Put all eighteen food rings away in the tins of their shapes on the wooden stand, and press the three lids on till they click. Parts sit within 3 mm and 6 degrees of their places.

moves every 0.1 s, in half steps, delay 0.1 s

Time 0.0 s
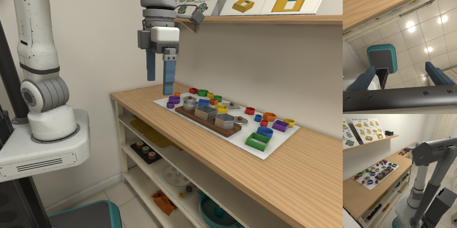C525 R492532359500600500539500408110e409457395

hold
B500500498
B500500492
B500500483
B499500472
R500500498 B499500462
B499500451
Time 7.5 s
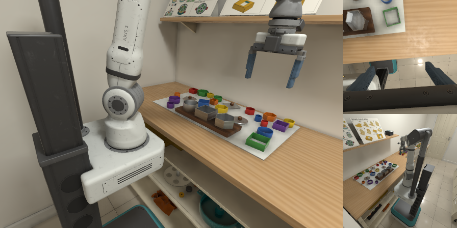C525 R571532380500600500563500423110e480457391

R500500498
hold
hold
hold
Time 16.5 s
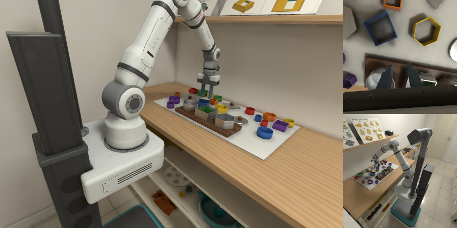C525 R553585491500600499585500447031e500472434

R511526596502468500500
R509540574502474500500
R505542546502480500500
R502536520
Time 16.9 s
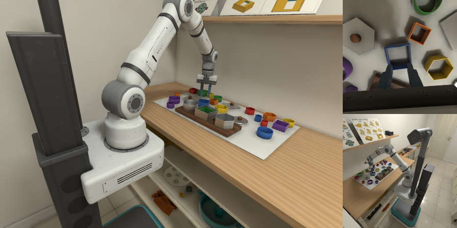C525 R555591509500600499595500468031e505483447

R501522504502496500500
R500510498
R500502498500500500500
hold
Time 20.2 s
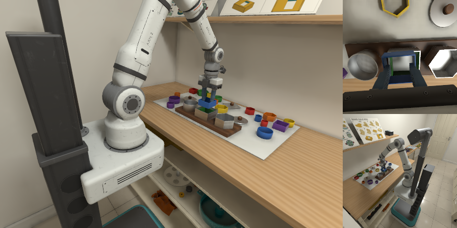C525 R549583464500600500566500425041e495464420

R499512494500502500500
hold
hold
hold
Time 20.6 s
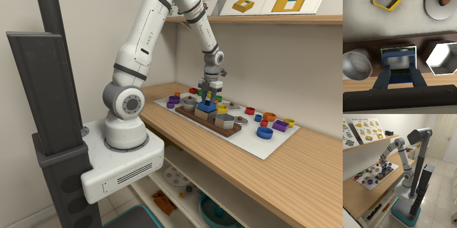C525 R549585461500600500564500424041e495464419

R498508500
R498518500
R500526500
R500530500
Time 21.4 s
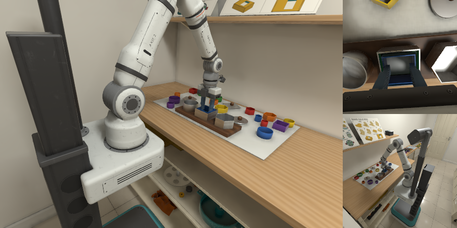C525 R549594461500600500565500424041e500467423

R500506500
hold
R500502500
hold
R500502500500500500497
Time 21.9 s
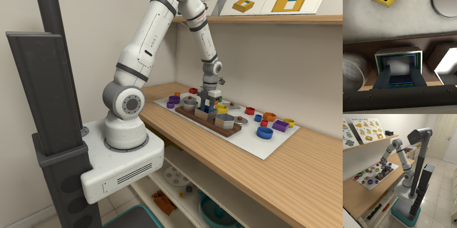C525 R549596461500600500565500424041e501468424

hold
hold
hold
R500496498500500500485
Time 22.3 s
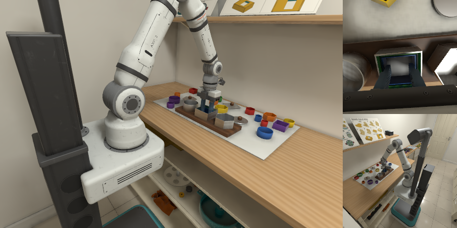C525 R549597461500600500565500424038e501468424

R500480500
R504462499
R524452495
R549454490
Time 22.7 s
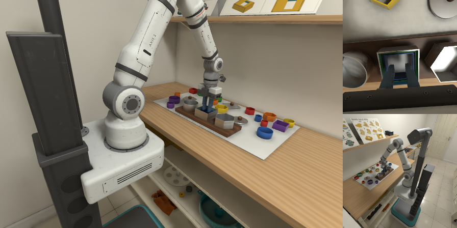C525 R550591461500600500565500424023e499467422

R577466486
R594478483498498500500
R602488481
R604494481500498500500
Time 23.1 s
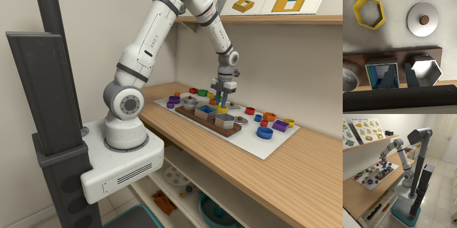C525 R567584458499600500565500424023e504468420

R604496481
R604498481500498498500
R604500481500498498500
R604502481
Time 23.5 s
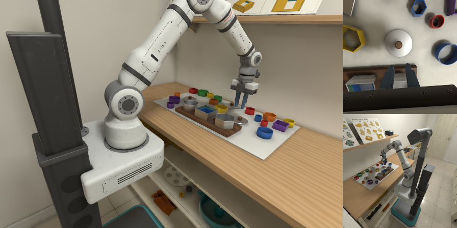C525 R590584454499600500566500425023e517476420

R604502481500498500500
R602502481
R602504481500498498500
R602508481
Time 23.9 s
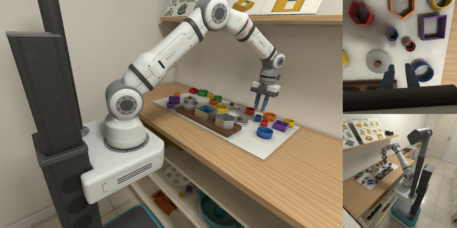C525 R610584450499600500567501426023e532488420

R602516481500498498500
R599524484
R579534486500498498500
R557540490
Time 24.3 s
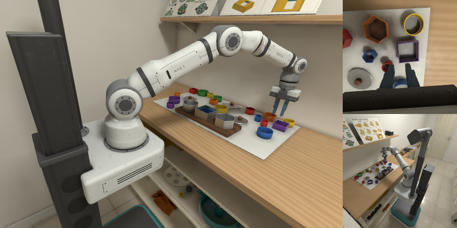C525 R632587446499600500568500427023e546508419

R531534494
R512526498
R500512500
hold
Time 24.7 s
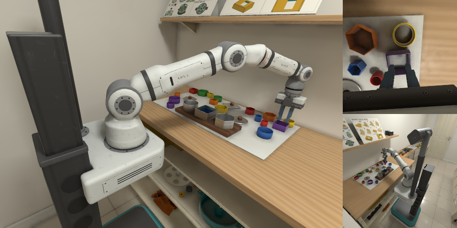C525 R640595445500600499569500427023e552521419

hold
hold
hold
R500506500500498500500
R500514500
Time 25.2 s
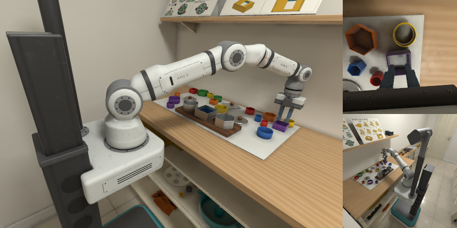C525 R640595445500600499569500428023e552520419

R500522500
R500524500
R500520500
R498514500502500500513
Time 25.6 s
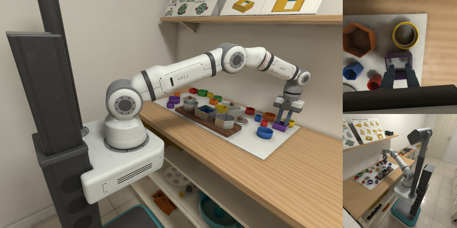C525 R640600445500600499569500428023e553522420

R498508500
R500502500500500500500
hold
hold
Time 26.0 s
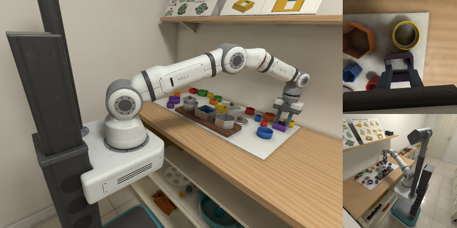C525 R640601445500600500569500428032e553522419

hold
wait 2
R500480500
R496458501
R474436503
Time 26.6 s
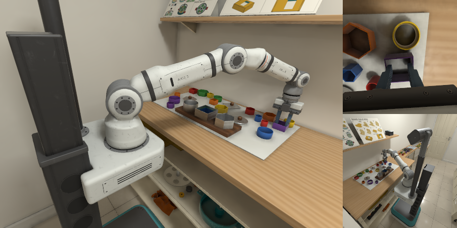C525 R640600445500600500569500428032e553522419

R451428508
R427436513500502500500
R411456516
R404472518500502502500
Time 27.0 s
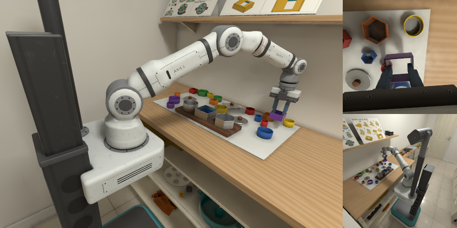C525 R630587447500600500569500428032e545505419

R400482519
R398490519500502500500
R398494519500502500500
R397498517500502502500
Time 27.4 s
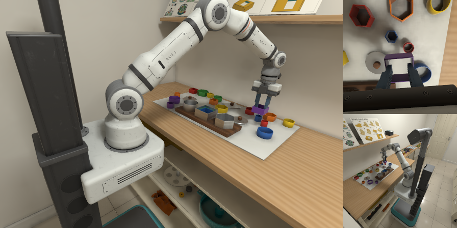C525 R609583451501600500568500427032e530486420

R397500517
R398498519500502502500
R398498519
R400498519498502500500
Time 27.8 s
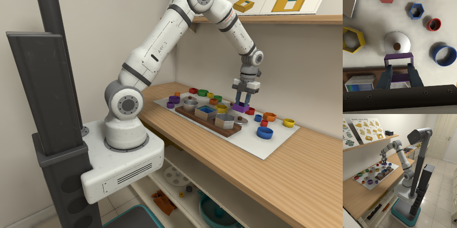C525 R586582455500600500567500426032e516475420

R400500519
R400500519500502502500
R403502516
R417504513500502502500
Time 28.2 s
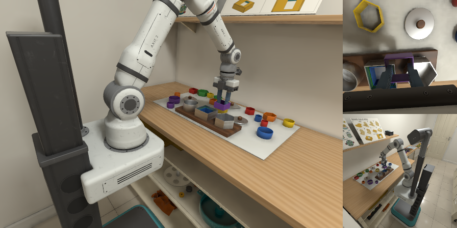C525 R564582459500600500566500425032e502467419

R433506514500502500500
R459510508
R482514502
R496510501
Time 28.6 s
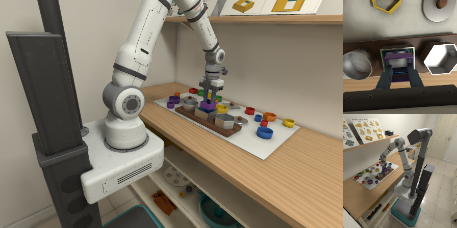C525 R550584461501600500565499424032e495464419

R500504500
hold
hold
hold
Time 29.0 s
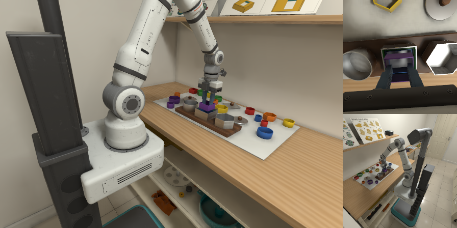C525 R549585461500600500565500424032e495464419

R500508500
R500518500
R500526500
R500528500
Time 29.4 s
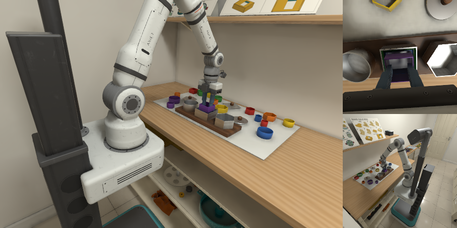C525 R549588461500600500565500424032e496465420

R498532498
R500534500
R500526500
R500516500
